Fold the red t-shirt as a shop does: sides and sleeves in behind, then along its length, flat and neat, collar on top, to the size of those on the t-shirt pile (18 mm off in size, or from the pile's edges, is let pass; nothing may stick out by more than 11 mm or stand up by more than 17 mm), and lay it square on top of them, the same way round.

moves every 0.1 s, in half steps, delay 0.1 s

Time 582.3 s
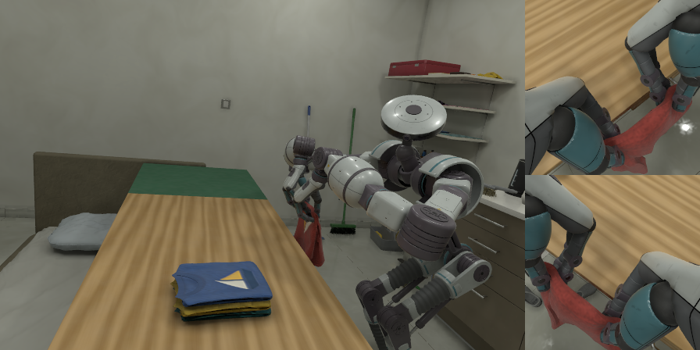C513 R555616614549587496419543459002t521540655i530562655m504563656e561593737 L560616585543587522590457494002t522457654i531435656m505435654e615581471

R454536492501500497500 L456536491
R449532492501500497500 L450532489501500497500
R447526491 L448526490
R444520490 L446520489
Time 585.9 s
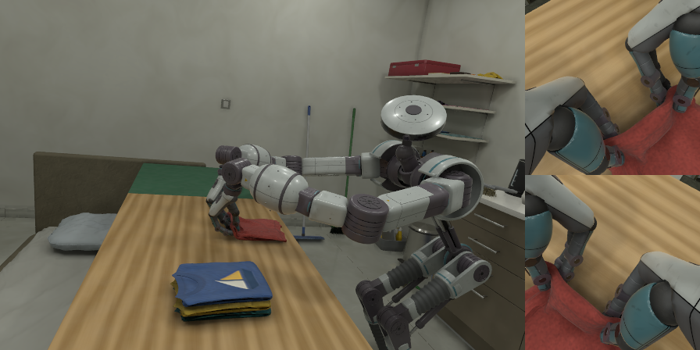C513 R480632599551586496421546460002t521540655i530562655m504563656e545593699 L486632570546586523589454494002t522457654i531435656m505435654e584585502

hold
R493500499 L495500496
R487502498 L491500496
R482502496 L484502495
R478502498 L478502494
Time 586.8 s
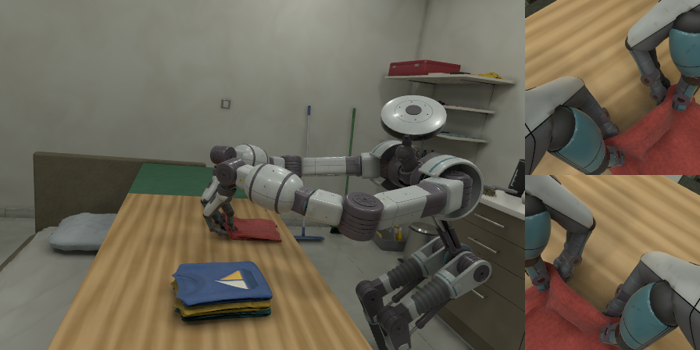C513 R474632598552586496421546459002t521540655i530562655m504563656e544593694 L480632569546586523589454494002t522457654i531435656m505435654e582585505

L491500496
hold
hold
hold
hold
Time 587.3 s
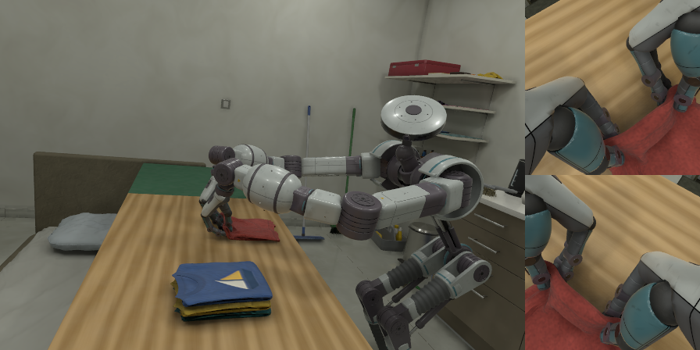C513 R473632597551586496421546459002t521540655i530562655m504563656e544592693 L479632569546586523589454494002t522457654i531435656m505435654e581585507

R494498501498500501500t504538485i498480491m503490494 L496498498t504464485i497523490m501509495
R492494502499500503500t502518494i499498498m501505498 L494494497501500502500t501485494i498504497m501495499
R489492501500500504500t501495498i500520500m501517500 L492492498500500504500t500509498i499483499m500482500
R489490501500500504500t500485499i500525500m500520500 L491490496498500505500t500518500i499476499m500477501
R488490500498500505500t500480500i500524499m501518499 L490488494499502507500t500521500i499477498m500481500
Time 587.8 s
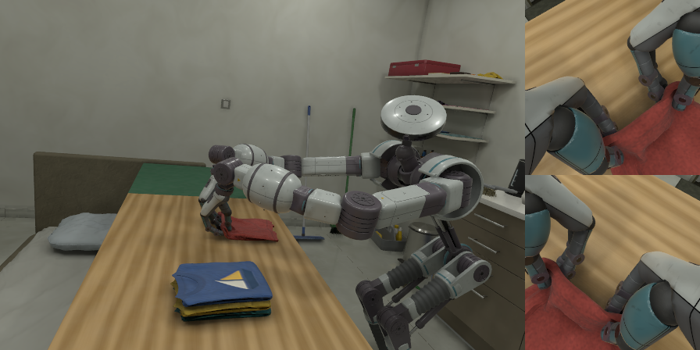C513 R472632598550586496420544459007t522543653i530569655m506571655e544592693 L478632568545586523589455494008t521456653i530430655m506427654e581585507

R487488498498500508500t500488500i500513499m500513499 L488486495499502507500t500512500i500488499m500491500
R488486500497500511500t500497500i500503499m500506499 L488488495499500510500t500503500i500497500
R488484500497500511500i500499500 L489486497497500511500e506488490
R492482502499500510500 L494484497497500511500t500499500
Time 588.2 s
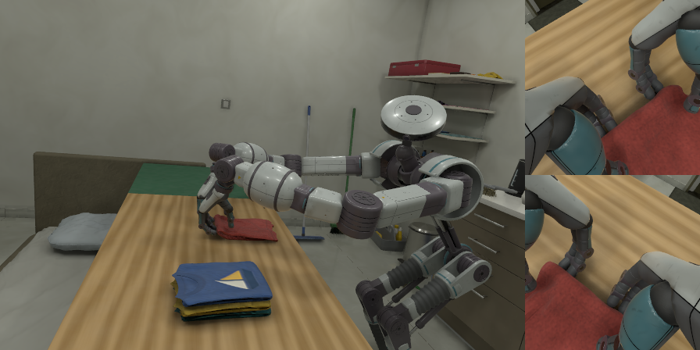C513 R470629597545589495418540459045t522525653i530591654m506590654e544591693 L476629567540589522592460494046t521476653i530408654m506409654e581584506

R498480501499500510500 L497480499499500510500i500501500
R500480500499500510500 L501480497499500510500
R500480500499500510500e502490515 L501478497498500508500
R500478500499500507500e501484513 L500478500497500506500
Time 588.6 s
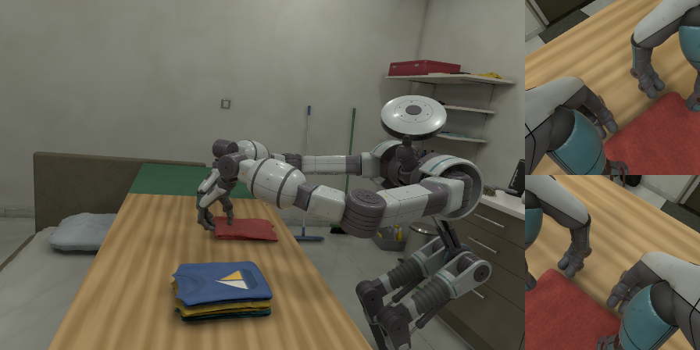C513 R468626598539592494415533458044t522525653i530590654m506590654e544590696 L474626567533592521594467494045t522474653i530409654m506409654e583582503

R499478503499500507500 L500480500497500506500
R501482502500500504500 L500482500498500505500
R500484500500500504500 L500482500498500505500
R500486500 L502486499
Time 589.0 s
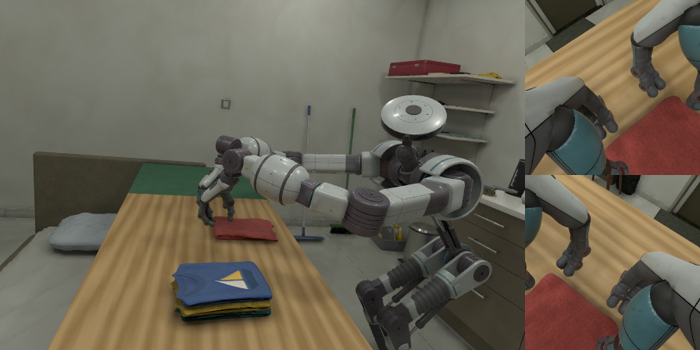C513 R468622598534594494414529458044t522525653i530590654m506590654e545588699 L474622567529594519596471495045t522474653i530409654m506409654e584580501

R500488500499500503500 L502490499
hold
L498498501500502500500
hold
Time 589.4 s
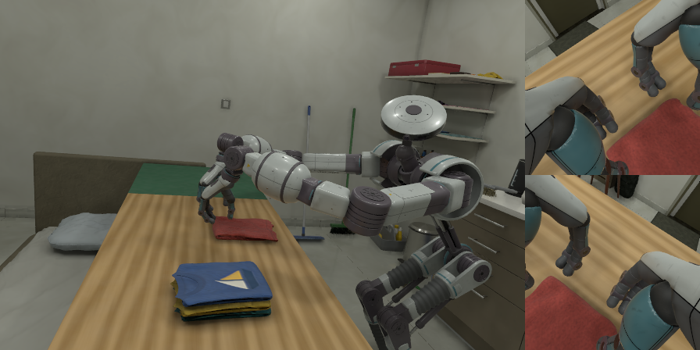C513 R468619598532594494413527458044t522525653i530590654m506590654e545587699 L474619566528594518596473495045t522474653i530409654m506409654e584579501

L500500500
Rt500502500i500499500m500499500 Lt500499500i500501500m500501500
R505494502501500502500t500505500i500496500m500496500 L504494500498498501500t500495500i500504500m500505500
R511488503502500503500i500496500 L510488501498498504500i500504500
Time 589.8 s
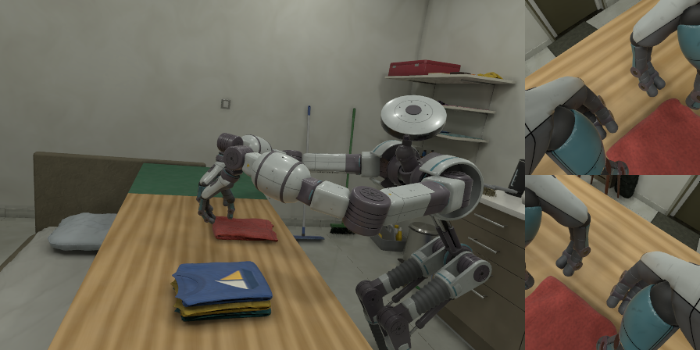C513 R468619598532594493413527458044t522526653i530590654m506590654e545587699 L474619566528594518596473494044t522474653i530410654m506409654e584579501

R516482505500500504500t500504500i500496500m500496500 L517482502498500505500t500496500i500504500m500505500
R519478505501500506500t500504500i500496500m500496500 L523478503498500505500t500496500i500504500m500505500
R524476505501502506500t499500500i500499500m500500501 L525476504497498506500t500501500i500499500m501500500
R529474507499502507500t500507499i500495499m500498500 L528474505497498506500t500492498i500505499m500502499e517482477
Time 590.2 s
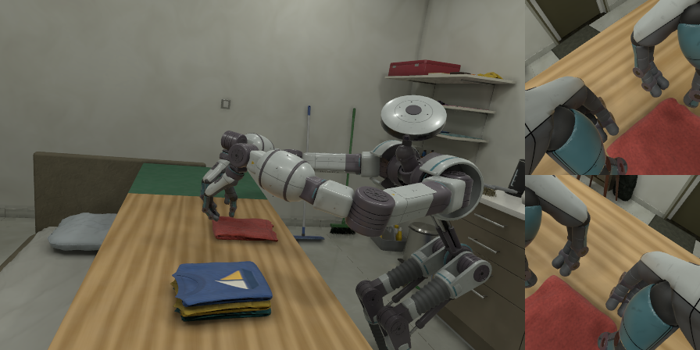C513 R471616599529595494412524458033t522531653i530585654m506585654e545586702 L477616567525595517597476495033t522469653i529415654m506416654e586578498

R534480508499500507500t500501500i500499500m500499500 L535480505497500506500t500499500i500501500m500501500
R538486511499500507500t500504499i500498499m500498499 L541484507497500506500t500497500i500502500m500501500
R546494508501500506500t501514496i500491498m500494498 L546496508497500506500t501486497i500508498m500505499
R550498511501500506500t500499500i500501500m499500500 L550500506498500505500t500501500i500500501m500501500
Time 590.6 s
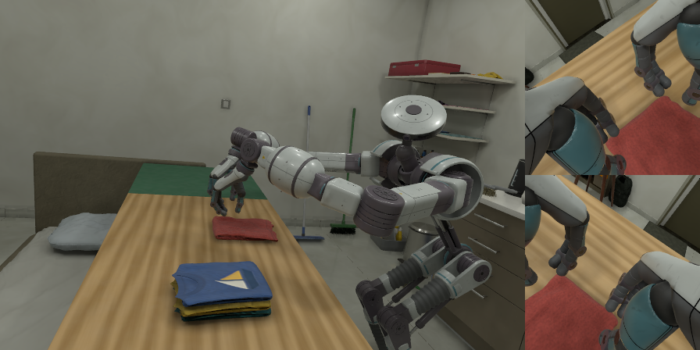C513 R477612600524597494411519459027t522535653i530582654m506583654e547586709 L484612568519597514598481497028t522466653i529417654m506417654e591576492

R555500512499500507500t500506499i500497500m500498500e516502544 L555502508498500505500t500498500i500501500m500501500
R561500514498500505500t499492502i500505501m500502501 L561500509498500505500t499508502i500497501m500498501
R565500514498498505500i500503501m500501501 L567498513498502505500e532496468
R568500514498498505500 L569498512498502505500e534496467
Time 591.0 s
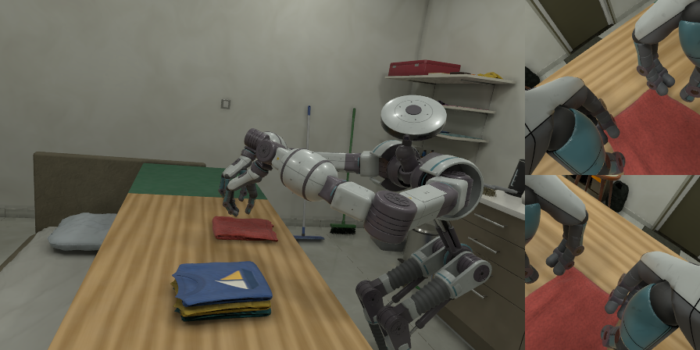C513 R488612603518598494410514459019t522540652i530579653m506581654e550587718 L495612570514598513599486497023t522462653i529420654m506419654e597577486

R568500514500500504500t500497501 L569500512498500505500e533498470
R570500513500500504500 L570502513498500504500e529502474
R567500513500500504500 L569500512498500504500e531500473
R566502515500500504500 L566500511499500503500e527500478
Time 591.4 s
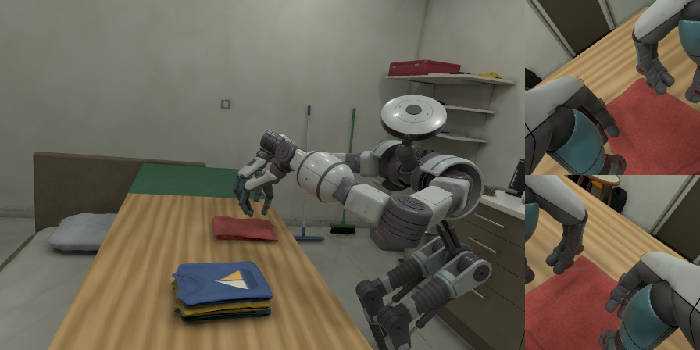C513 R502612606513599493409509459028t521534653i530582654m506582654e554588726 L509612572510599511600490497027t521466653i529418654m506418654e604577479

R561500514500500504500 L561500511500500504500e528500477
R555502512500500504500 L556502510498500504500
R552508510500498504500 L552510510498502504500
R547516510 L546516508498502504500
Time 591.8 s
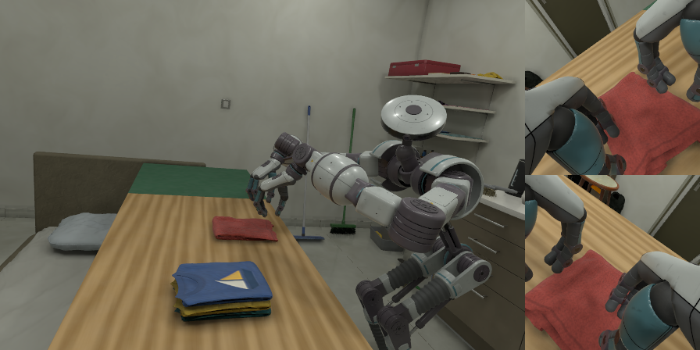C513 R514612609509599493409505459028t521534653i530582654m506582654e558589733 L521612574506599510600494498027t521466653i529418654m506418654e610577474

R542522509501500502500 L541520507
R536524507501500502500 L538522506498500501500
R531522506502500503500e509506511 L532522505498500501500
R526518506e508500514 L528520505498500504500
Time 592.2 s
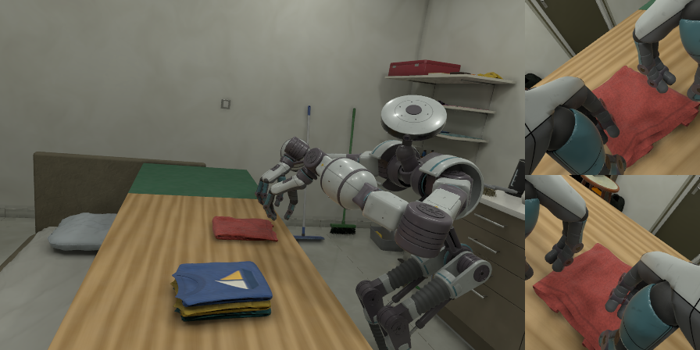C513 R523616611507600493409503459028t521534653i530582654m506582654e560591737 L530615576504600509600497497027t521466653i529418654m506418654e614579472

R523514503501500502500 L521516504
R515512503 L516512505
R510508501 L509506504
R503504501500500500500
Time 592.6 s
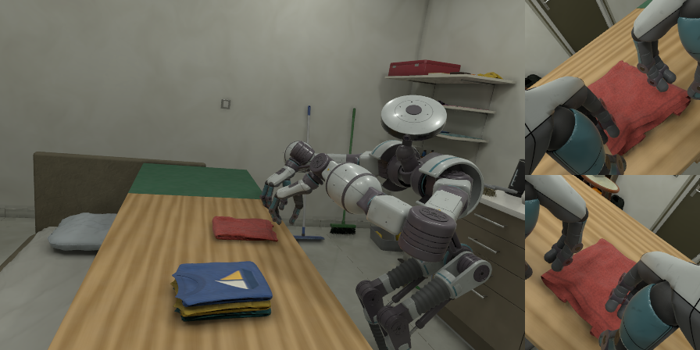C513 R528619611505600494409502459028t521534653i530582654m506582654e562592738 L535619577502600508600498497027t521466653i529418654m506418654e615581471

L500500500
hold
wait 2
R495502503t500504500i500497500m500496500 L493502499498500501500t500496500i500503500m500503500e497494502
R489504504499500503500t501504499i500499500m500499500 L487504498499500503500t500494499i500502500m500501500e498496501
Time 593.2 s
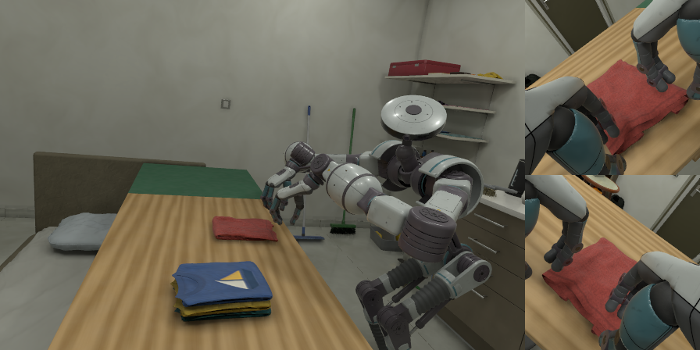C513 R528619612505600494409502459028t521534653i530582654m506582654e562592739 L535619577502600508600498497027t521466653i529418654m506418654e616581471

R485508506500500504500t501515496i500492498m500496498 L483508498499500503500t501484496i500509497m500505498e497500502
R482512505500502504500t500501500i500498500m500498500 L480512497498498504500t500499500i500501500m500502500
R480516505501502506500t500503499i500497499m500498499 L478514498498498505500t501495498i500504499m500503499
R480518505499500507500t501512497i499492498m500495499 L478518498498498505500t500507502i500496502m500499501
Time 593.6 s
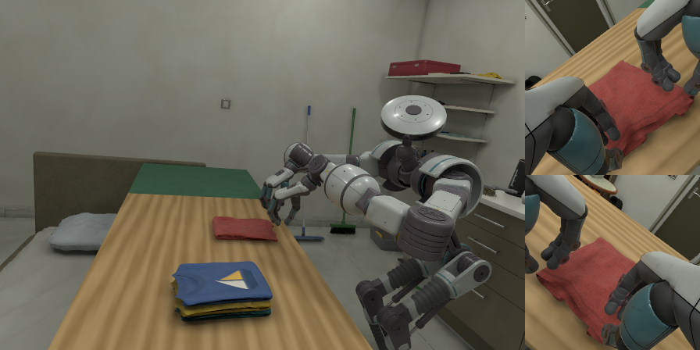C513 R525621613502600494409500459014t522543651i530577653m506578654e563593740 L532621577500600506600500497012t522456651i529425653m506422653e615581471

R482520505499500507500t500497501i500502501m500501501 L479522496498500508500i500498501m500499501
R484522504499502507500t500504499i500498500m500498500 L480524497498500508500m500499501
R486526503499502507500t499490503i500505502m500502501 L485526497497498506500
R489530501499500507500 L487528498498498505500
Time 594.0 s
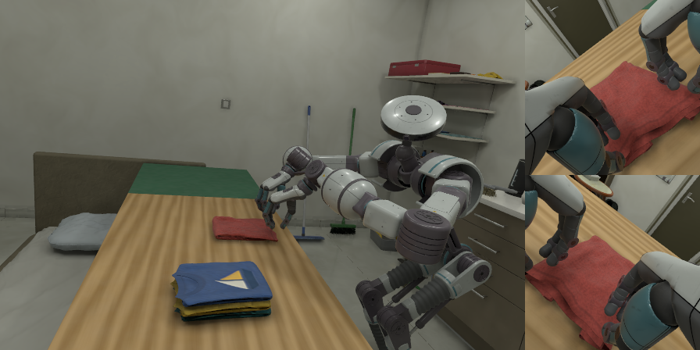C513 R521625614498600494409495460011t522545651i530575654m506577654e564595741 L527625576495600505600505498020t522462653i529422655m506421655e614584472

R492530502i500503501 L490530499498500505500
R494530501499500503500 L493530499
R495530498t500499500e505508502 L496530500e502510499
R495530498 L496530498e503508501
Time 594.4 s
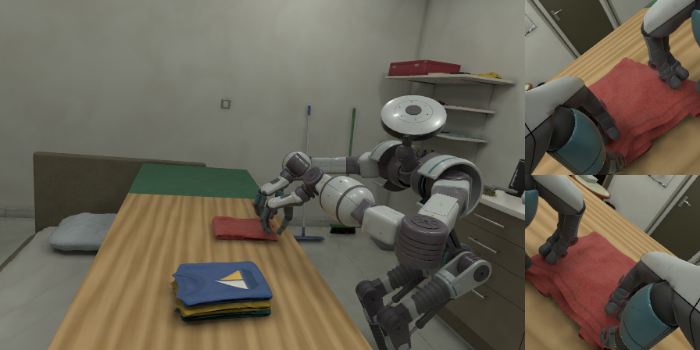C513 R519631614494600493409492460019t521538653i530578655m506578654e565599741 L525631576492600504600508498020t522462653i529422655m506421655e614587473

R497524499 L499526498e503508501
R500522500 L499524498
R500514500
Rm500501500 L500508500
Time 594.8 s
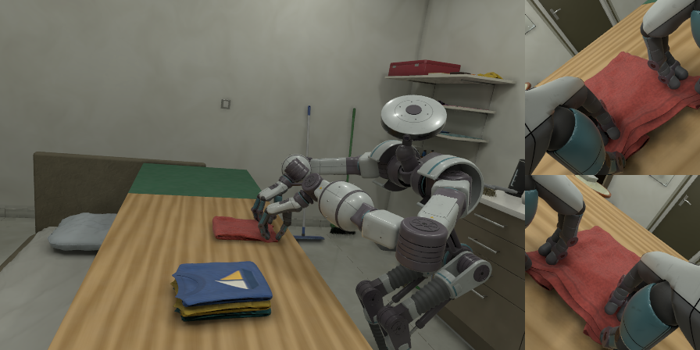C513 R519636613494600493409492460019t521538653i530578655m506578654e566600742 L524636575492600504600508498020t522462653i529422654m506422654e614589473

Li501500500
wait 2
Rm500501501 L500508500t499500500i500499500
Rt500503500i500496500m500498501 Lt500497500i500502500m500503500
Rt500505500i500494500m500496500 Lt500495500i500504500m500505500
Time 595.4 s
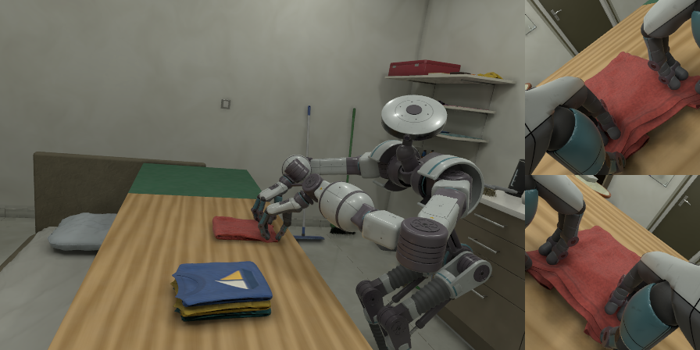C513 R519636614494600493409492460019t521538653i530578655m506578654e566600742 L525636575492600504600509498020t521462653i530422654m506422654e615589473

R497506499i500494500m500495500
Rt500505500i500493500m500495500 Lt500496500i500505500m500504500
Rt500504500i500493499m500495500 Lt500496500i500505500m500505500
Rt500504500i500493499m500495500 Lt500495500i500505500
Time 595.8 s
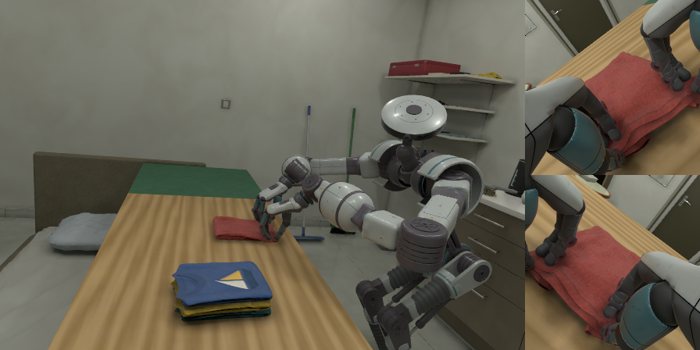C513 R518636613494600493409492460007t521544653i530571655m506572655e566600742 L524636575491600504600509498010t522457653i530426655m506427654e615589473

Rt500505500i500493500m500495500 Lt500495500i500506500m500505500
Rt500505500i500494500m500495500 Lt500495500m500505500
Rt500506500i500493499m500495500 L500508500t500495500i500501499m500505500
Rt500507499m500494499 Lt500494500m500505500
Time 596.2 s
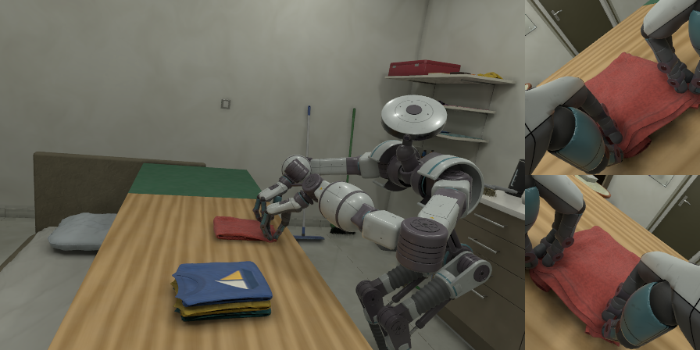C513 R518636613494600493409492460000t521547654i530566656m506567655e566600742 L524636575491600504600509498001t522453654i530429656m506433655e615589473

Rt500508498i500492498m500497499 Lt500494499m500505500
Rt502522492i499484494m501493496 Lt500494498i499505499m500502499
Rt504534485i498475489m501490494 Lt502481493i499513496m500505497
Rt504540482i498473488m501488494 Lt503470486i499521492m501509494
